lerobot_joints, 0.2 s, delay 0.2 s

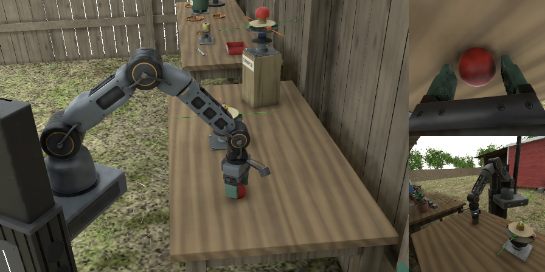R joints 59 47 91 0 42 -149, 322 -431 29, 0 1 -100, -100 0 0, 72. Torso joints 514. Base. Camera -745 -894 848, 77 42 -48, 45 -89 -4
{"j1.pos": 58.7, "j2.pos": 47.2, "j3.pos": 91.0, "j4.pos": -0.1, "j5.pos": 42.2, "j6.pos": -148.6, "grip.pos": 76, "t1.pos": 513.6, "forward.pos": 0.0, "left.pos": 0.0, "turn_left.pos": 0.0}

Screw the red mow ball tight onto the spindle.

{"j1.pos": 58.7, "j2.pos": 48.6, "j3.pos": 91.0, "j4.pos": 0.4, "j5.pos": 40.4, "j6.pos": -149.0, "grip.pos": 75, "t1.pos": 513.6, "forward.pos": 0.0, "left.pos": 0.0, "turn_left.pos": 0.0}
